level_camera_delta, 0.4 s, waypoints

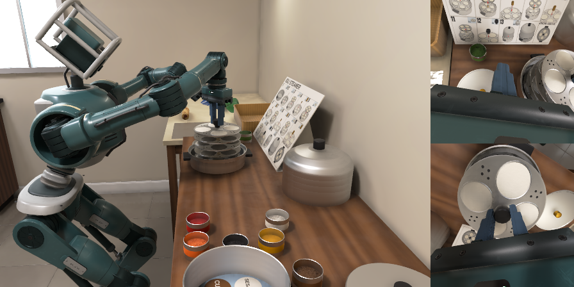R 1 330 1162, -1 100 0, -66 0 75, 28. L 2 317 1349, 76 64 -14, -18 0 -98, 0. Base. Camera 1315, -1 34 94, 100 2 0

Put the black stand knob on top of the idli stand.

R501503500499594499490 L500500500 B500500500
